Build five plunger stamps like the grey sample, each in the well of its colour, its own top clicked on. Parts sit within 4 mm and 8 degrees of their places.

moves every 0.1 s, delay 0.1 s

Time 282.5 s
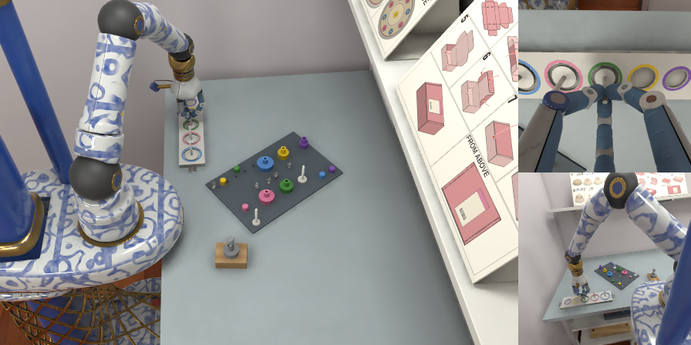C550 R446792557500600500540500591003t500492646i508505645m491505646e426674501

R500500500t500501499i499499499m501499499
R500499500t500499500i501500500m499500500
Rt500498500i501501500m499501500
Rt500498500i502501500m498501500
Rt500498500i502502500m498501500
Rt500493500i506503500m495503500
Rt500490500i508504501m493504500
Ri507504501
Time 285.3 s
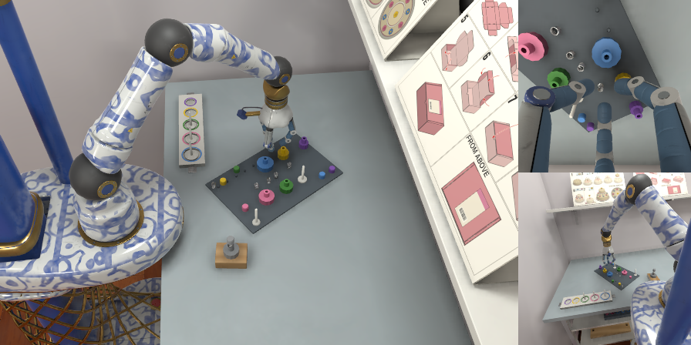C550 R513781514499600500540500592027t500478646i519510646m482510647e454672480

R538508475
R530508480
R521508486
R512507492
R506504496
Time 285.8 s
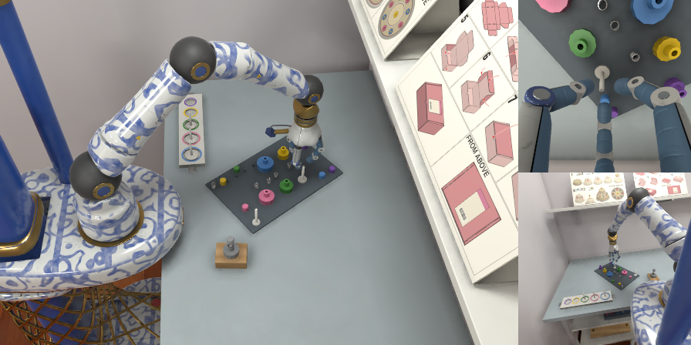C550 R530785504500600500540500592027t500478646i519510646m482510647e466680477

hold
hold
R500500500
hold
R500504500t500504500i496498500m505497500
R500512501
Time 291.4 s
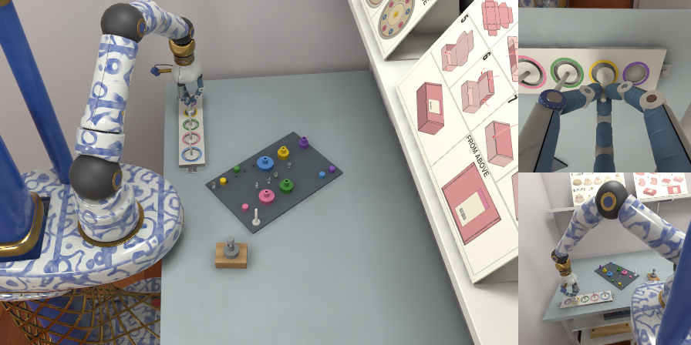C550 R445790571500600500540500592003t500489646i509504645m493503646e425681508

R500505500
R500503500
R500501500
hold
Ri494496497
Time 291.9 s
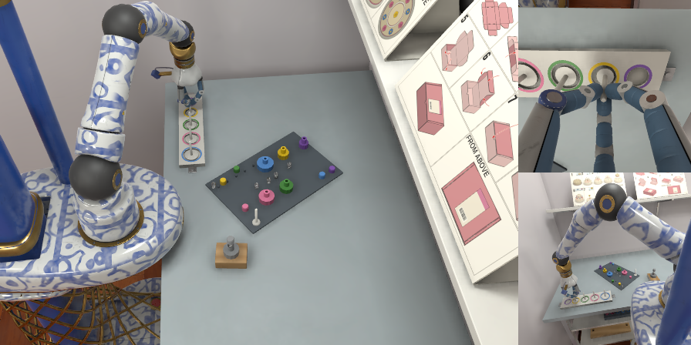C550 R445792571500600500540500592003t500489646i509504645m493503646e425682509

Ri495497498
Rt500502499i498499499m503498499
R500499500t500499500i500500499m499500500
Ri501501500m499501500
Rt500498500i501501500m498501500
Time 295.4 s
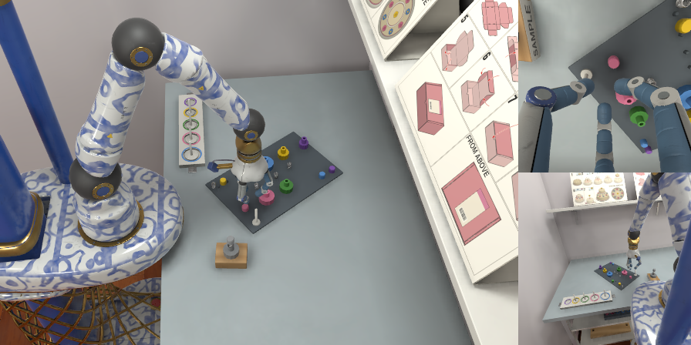C550 R495784471500600501540499591027t500478647i518511647m481510646e444659461

R506504489499500500500
hold
R500500499
hold
hold
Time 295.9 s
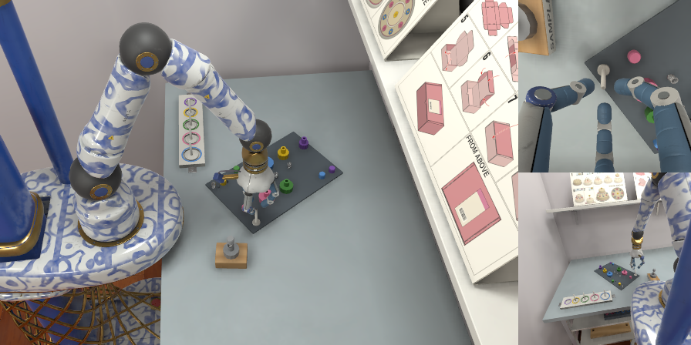C550 R498786465500600500540500592027t500478647i518511647m481510646e447660459

R500508500t500504500i497498500m502499500
R500516499t500506500i496498500m504498500
R500516499
R500512500t500506500i496497500m504498500
R500506500t500506500i496497500m504498500
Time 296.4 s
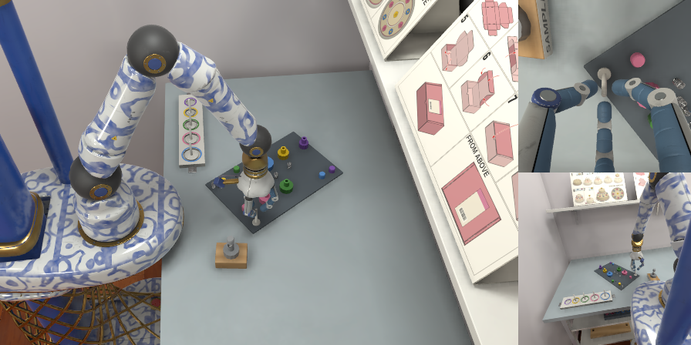C550 R498791465500600500540500591019t500483647i515509647m484509646e451662460

Rt500506500i496497500m504498500
Ri495498500m504498500
Ri496498500m504498500
Rt500502499i498499499m501499499
Rt500505497i494497496m505497497
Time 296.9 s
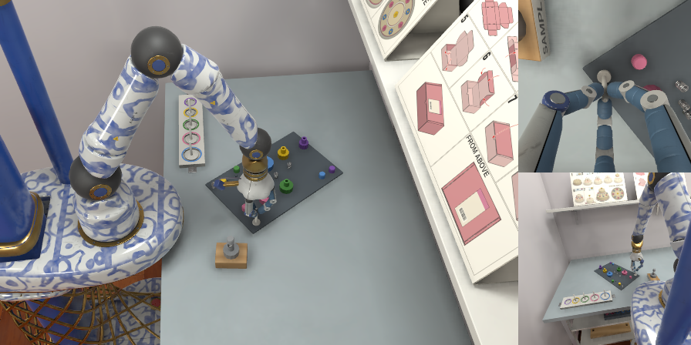C550 R498792465500600500540500592007t500490647i510506647m489506647e452663461

Rt500507497i493496496m506496496
hold
R500499500m506496497
R499494502m507496497
R497488506
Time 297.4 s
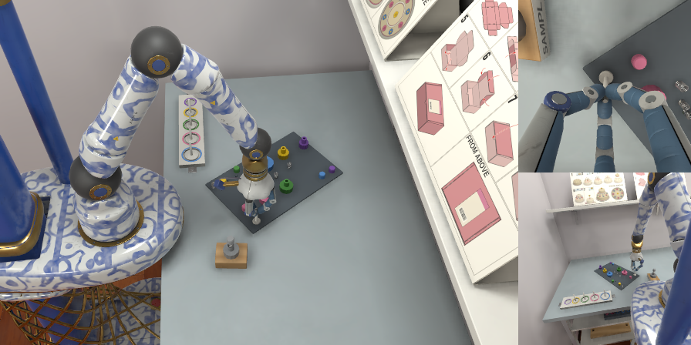C550 R498792465500600500540500592003t500492646i508505646m490506646e452663461

R492483518
R486481531t500506497m507496496
R481483542
R478487548
R478491551t500505498m506497497
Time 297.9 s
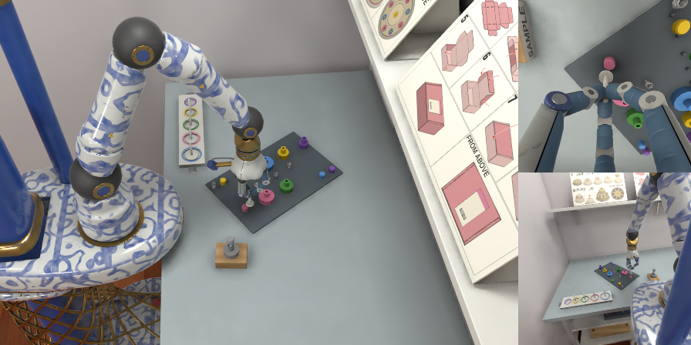C550 R492784477500600500540500592003t500492646i508505646m491506646e442659463

R477493552
R477494552
R476494552i495498497m505497497
R477494552t500504498i496498498m504497498
R477494552t500503498i497499498m503498498
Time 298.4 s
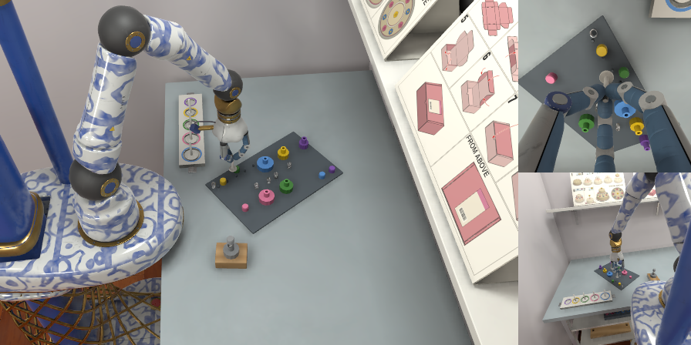C550 R480780504500600499540501591003t500492647i508505646m491506646e435659471

R477494552i497499499e490505521
R476494551
R477494552t500504498i495497497m506496497
R477494552t500505497i493496496m507495496
R477494551
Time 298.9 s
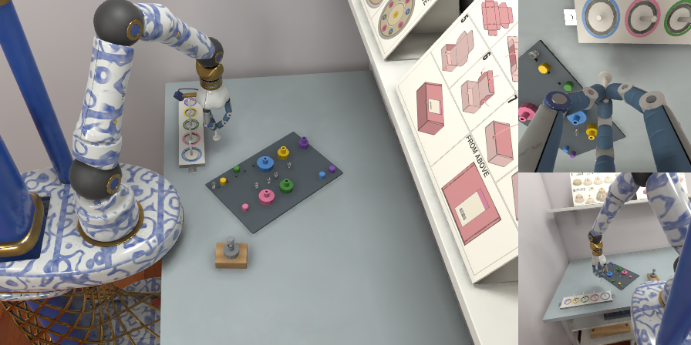C550 R467777532500600499540501592003t500492646i508506646m490506646e430662483

R476494551t500506497m507496496
R477494552
R477494552
R477497551
R477502550
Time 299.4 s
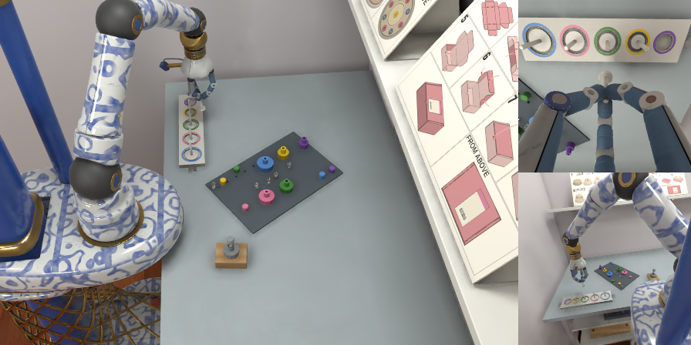C550 R454773560500600499540501592003t500493646i508505646m491506646e427670496

R480511546
R483520540
R488527527
R494530515
R498524506e497513510
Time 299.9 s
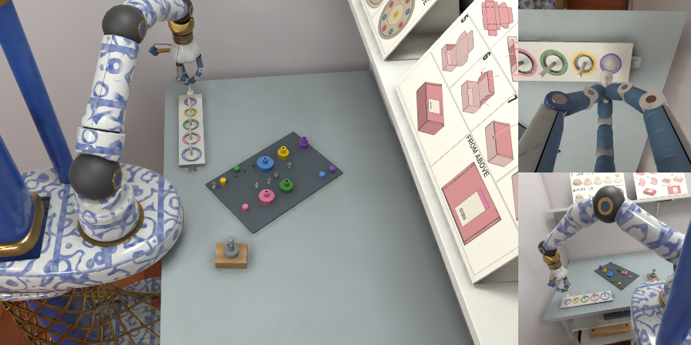C550 R444781582500600499540501592003t500493646i508505646m491506646e425684511

R499515502
R500507500
hold
hold
hold
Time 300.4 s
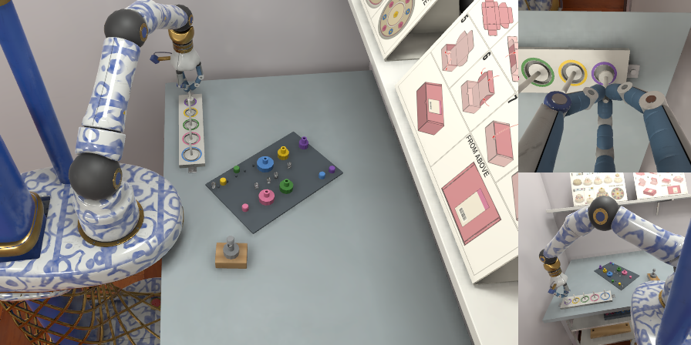C550 R443788584500600500540500592003t500493646i508505646m491506646e424688514

hold
R500501499
R500504498
R500505498
R500506499
R500506500
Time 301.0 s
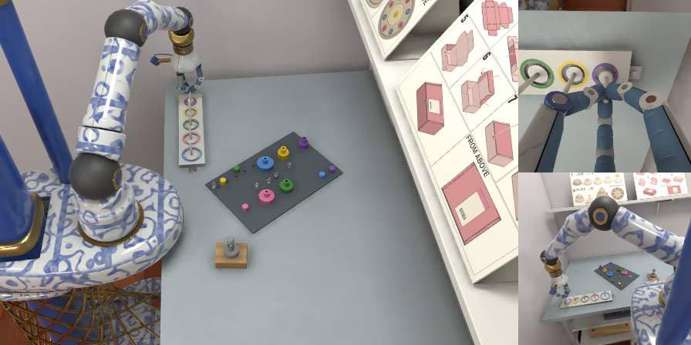C550 R443790583500600500540500592003t500493646i508505646m491506646e424689514

R500506500
R500505500
hold
hold
R500500499t500503499i495498498m505497498
Rt500501500i499500500m501499500
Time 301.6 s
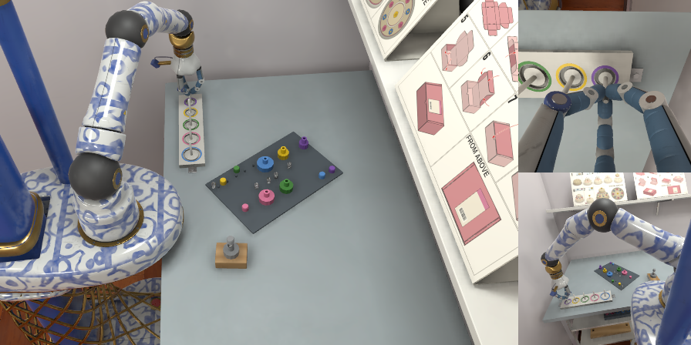C550 R443792583500600500540500592002t500493646i508505646m491506646e424690515

R500500500t500499500i501500500m499500500
R500500500t500499500i501501500m499501500
Rt500498499i502501499m498501499
Rt500497500i502501500m498501500
Rt500491500i506503500m494504500
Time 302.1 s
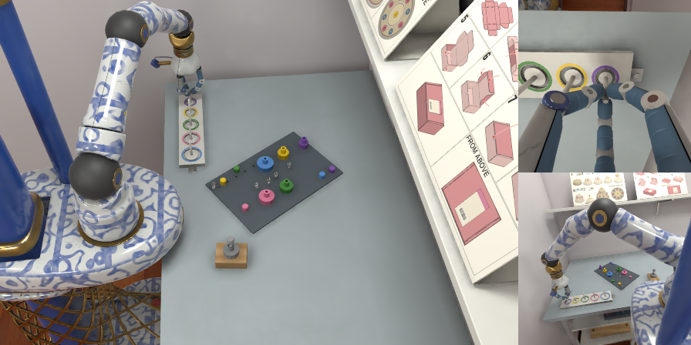C550 R443792583500600500540500592007t500491646i510506646m489507646e424690515

Rt500489501i508504501m492504501
Rm494503501
Rt500495500
R500499500
R500494500t500495500i505503500m496502500
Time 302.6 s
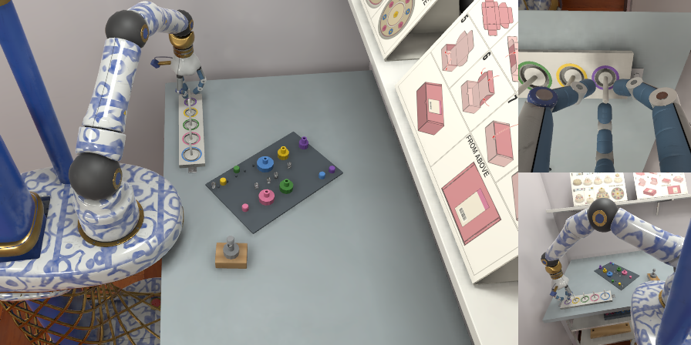C550 R443792583500600500540500592025t500480647i517510646m482511647e424690515

R501488499
R505481494
R511477488
R519481479
R526490471
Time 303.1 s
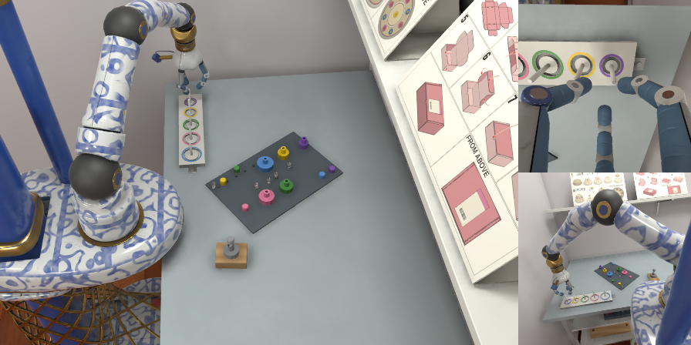C550 R447784580500600500540500592035t500475647i522513646m478513647e425685512

R531498464
R534503461
R536505460
R537505460
R536505459
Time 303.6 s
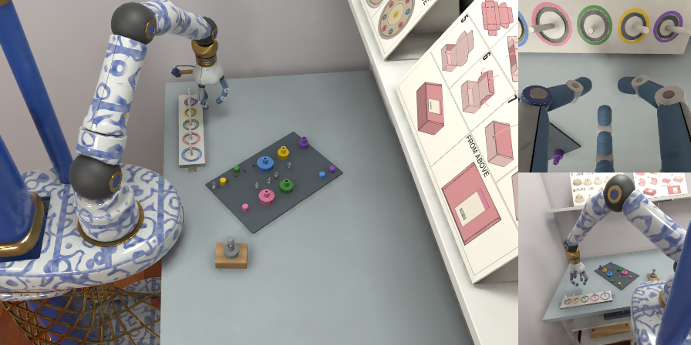C550 R462784562500600500540500592035t500475647i522513647m478513647e432676502

R536505459
R536505459
R536505460
R536506459
R536506459e516499486
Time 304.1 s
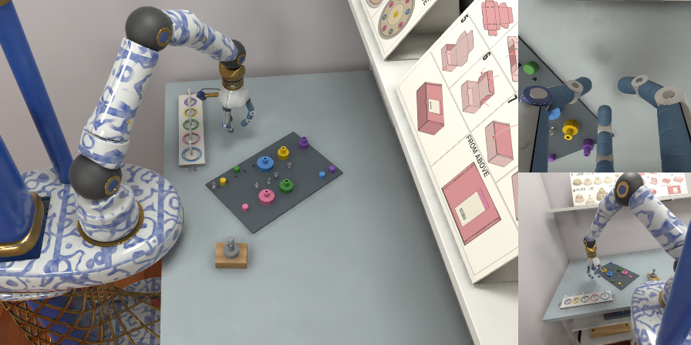C550 R482786541500600500540500592035t500475647i522513647m478513647e442672492

R535505460
R533505463
R529505468
R523505474
R515505482
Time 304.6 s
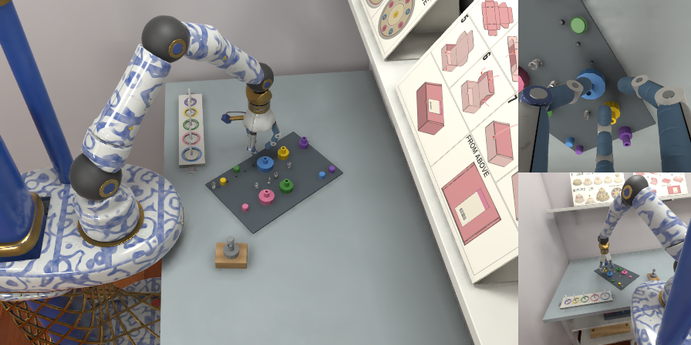C550 R501790520500600500540500592035t500475647i522513647m478513647e452673485

R509505490
R504503496
hold
R500500500
R500500500
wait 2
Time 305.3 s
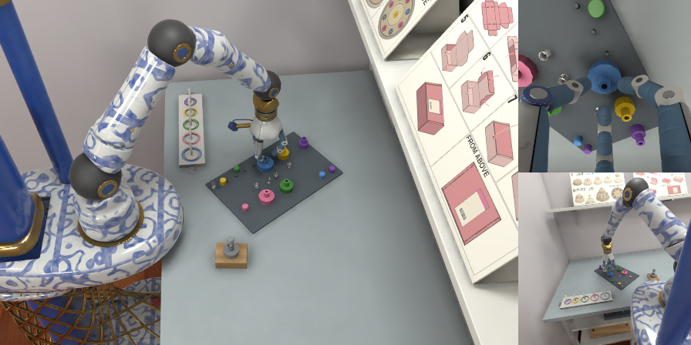C550 R505792516500600500540500592035t500475647i522513647m478513647e455674483

R499507500t500505500i496498500m504497500
R499514500
R500515500t500505500i496498500m504497500
R500511500t500505500i496497500m505498500
Rt500505500i496497500m505498500
